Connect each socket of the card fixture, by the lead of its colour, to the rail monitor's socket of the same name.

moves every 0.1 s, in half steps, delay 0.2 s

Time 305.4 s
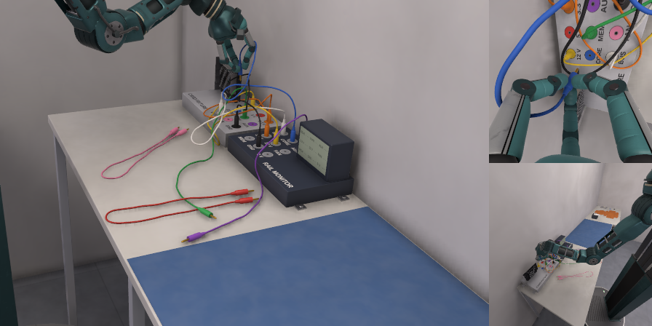C527 R503628643534593514406533513007t500487652i509505651m490506653e427595586

R497484505456500479500
R497484505458500480500
R497480505463500481500
R498478503469500485500
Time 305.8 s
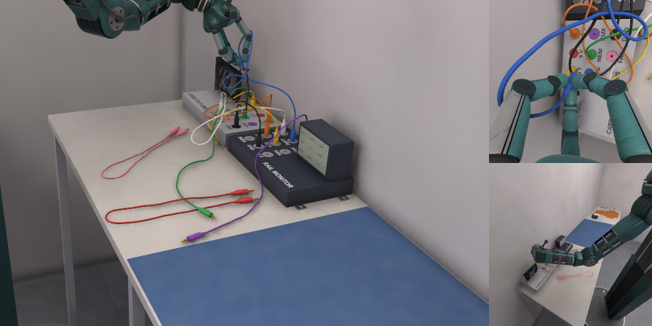C527 R503624644550584481414550497007t500487652i509505651m490506653e426588598

R499486502484500492500
R500494500495500497500
R501500498
hold
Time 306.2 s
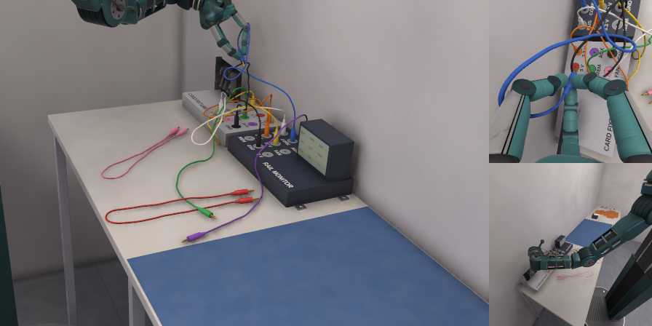C527 R503621644556577469418556490007t500487652i509505651m490506653e425585602

hold
hold
R495494511497500498500
R490488520492500495500
R485484526485498490500
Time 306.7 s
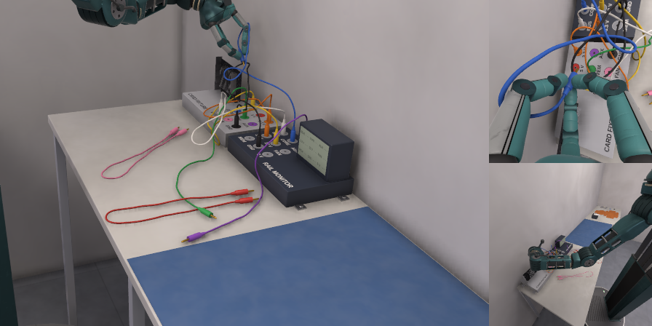C527 R503621644556577469418556490007t500487652i509505651m490506653e425584603

R483482530480498487500
R485482531484498487500
R488484526488498492500
R494492513
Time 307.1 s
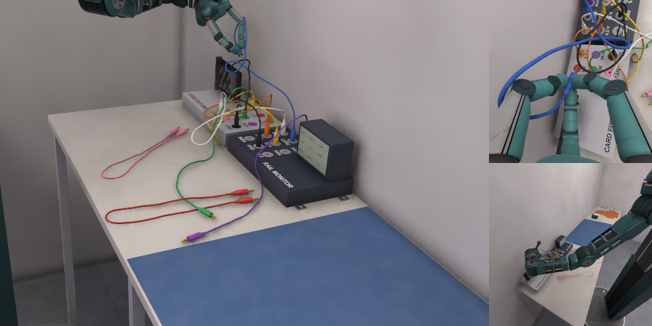C527 R500617650562568461423561482007t500487652i509505651m490506653e424577610

R498496503
hold
hold
hold
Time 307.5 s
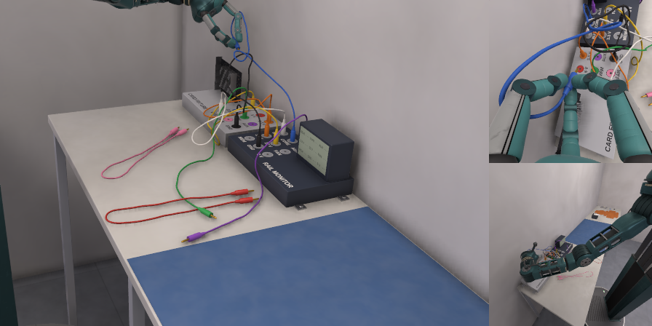C527 R499615652564565459424562479007t500487652i509505651m490506653e424575613

hold
R504510493509500504500
R510520485520500510500
R511524479532500516500
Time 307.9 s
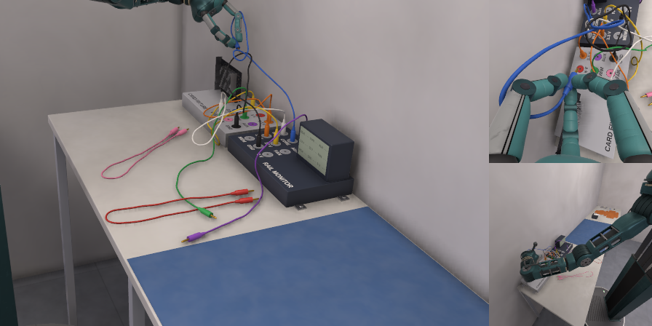C527 R499615652564565459424562479007t500487652i509505651m490506653e424575613

R511520479544500521500
R510518480550500525500
R509518482552500527500
R508520484552500527500
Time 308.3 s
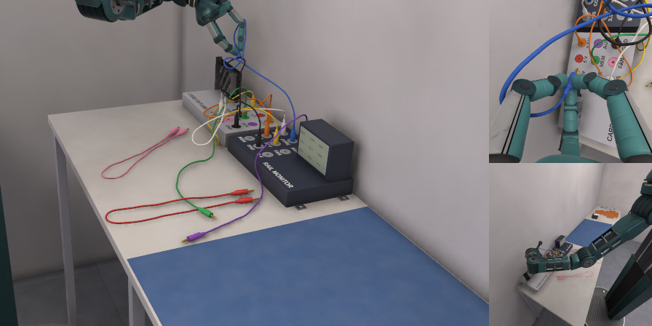C527 R501620649556579475417556493007t500487652i509505651m490506653e424584603

R508524484551502528500
R510530485551502528500
R510538485547500526500
R506554487532500516500
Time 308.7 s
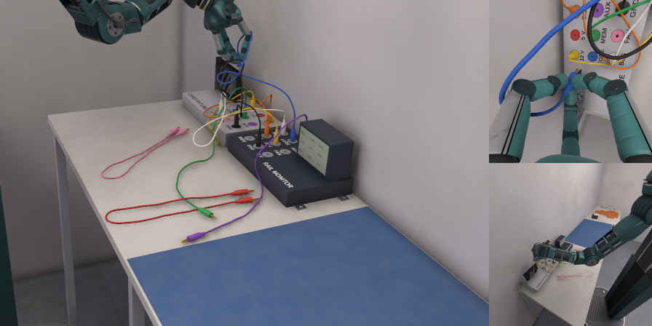C527 R502625646538592509408537512007t500487652i509505651m490506653e427592590

R504566491515500507500
R502572494
R502568497
R501552498
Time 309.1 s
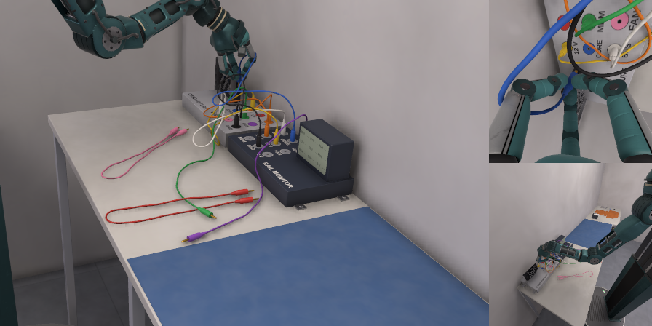C527 R504638644526591532404520519007t500487652i509505651m490506653e427597581

R501536498
R501520498
hold
hold
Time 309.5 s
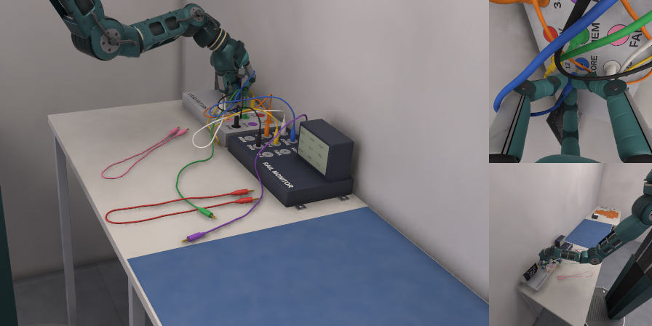C527 R504649643526591531404520519007t500487652i509505651m490506653e427597581

hold
hold
hold
R497502501
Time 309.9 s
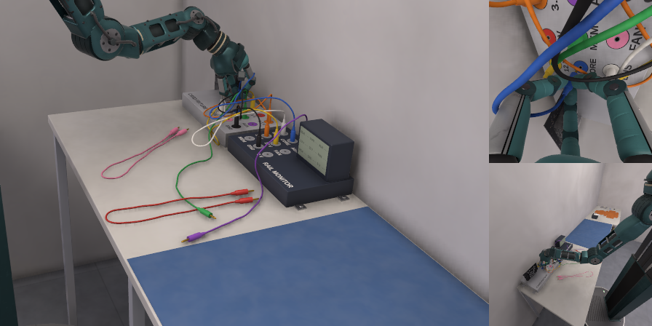C527 R504649643526591531404521519007t500487652i509505651m490506653e427597581

R494504501501500503500
R494506501t500512494m516491491
R499506502
R500506500
R500508500
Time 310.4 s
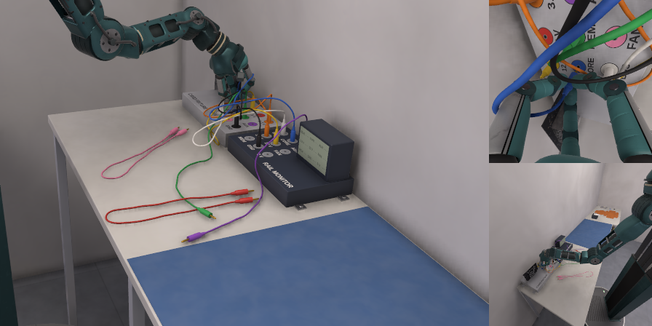C527 R503649644525592532404519519007t500487652i509505651m490506653e427597581

R500510500
R500510500
R500510500
R500512500
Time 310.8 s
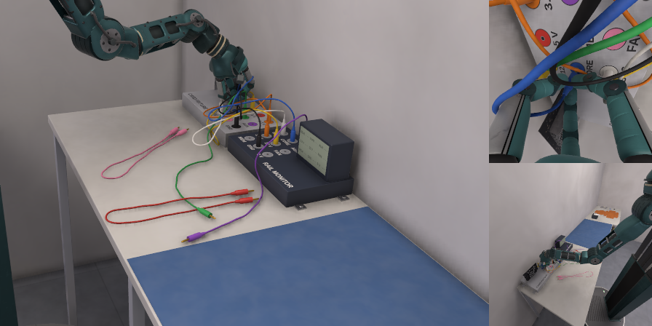C527 R503651644525592532404519519007t500487652i509505651m490506653e427597581

R500514500t500514493i487493492m518490489
R500518500t500516492i486492491m520489487
R500520500t500517491i484491489m522487485
R500518500
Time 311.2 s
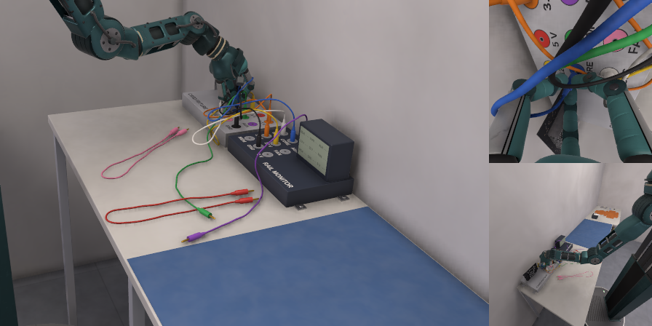C527 R503652644525591532404520519007t500487652i509505650m490506653e427597581

R500520500
R500524500
R500528500
R500530500
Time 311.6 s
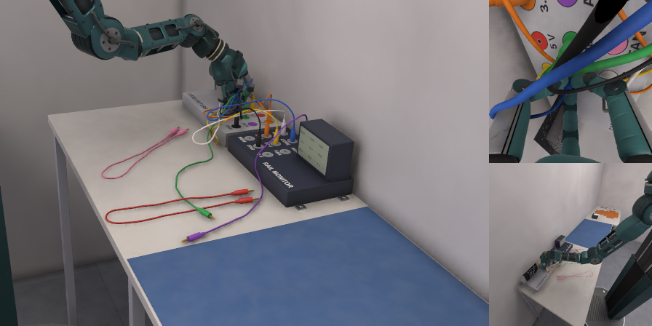C527 R503654644525591532404520519006t500488652i509505650m490506653e427597581

hold
hold
hold
hold
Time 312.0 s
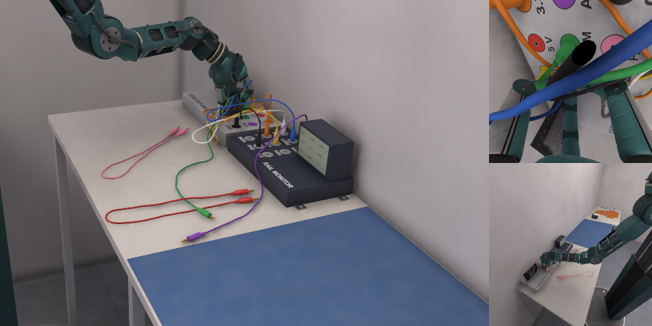C527 R503655644525591532404520519006t500488652i509505649m490506652e427597581

hold
R499510502i485491491m521488486
R499502502500500500500t500511493i490494494m515491490
R499500502t500501498i500500499m503498497
Rt500494500i507504503m494503500
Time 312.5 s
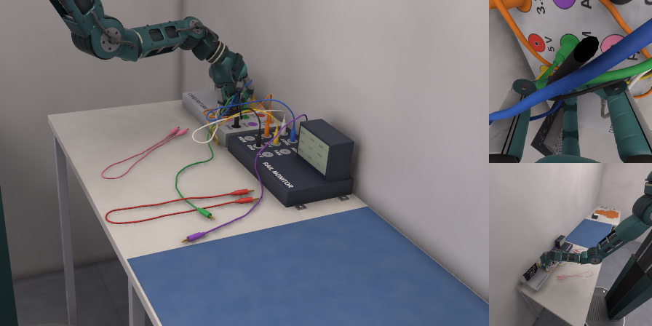C527 R503655644525591532404520519006t500487652i509505650m490506653e427597581

R497496498t500493500i508505503m493504500
R495488497t500494500i509505503m493504500
R496478495t500497501i507504502
R493464496503502499500m499501501
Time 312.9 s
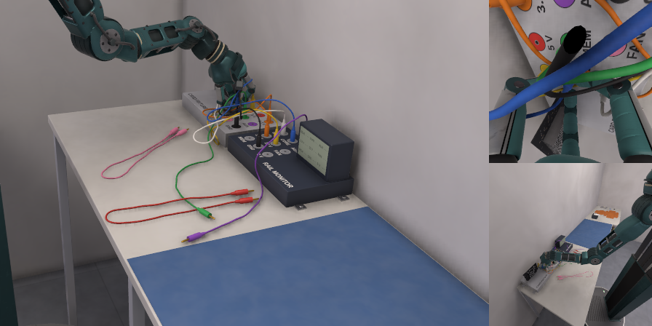C527 R503654643525591532404520519018t500481652i514508652m485509652e426597581

R483446489511504498500
R469434482525508497500
R450428470546520503500t500501500i499500500
R435426460562530511500
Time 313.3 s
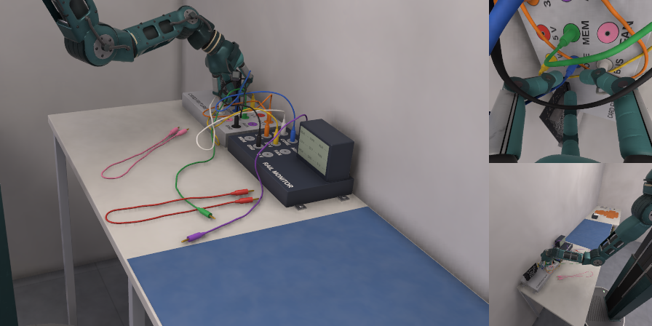C527 R500645642527589537404520522026t500479653i520511653m482510653e424600578

R431440445570536521500t500501499i498499499
R432458432569540530500i498499499
R439480425564546541500
R447494423558548547500t500502500i497498500m503498499
